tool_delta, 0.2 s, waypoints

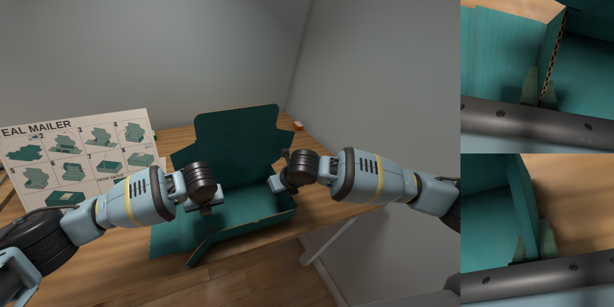R 167 503 361, -9 94 33, 96 -1 29, 9. L -84 510 292, -6 97 21, 96 0 28, 2. Base. Head -8 42. Camera 1327, 0 67 74, 100 0 0

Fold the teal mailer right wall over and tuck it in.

R492501513499503500499 L491501517500500502498 B500500500 E499500
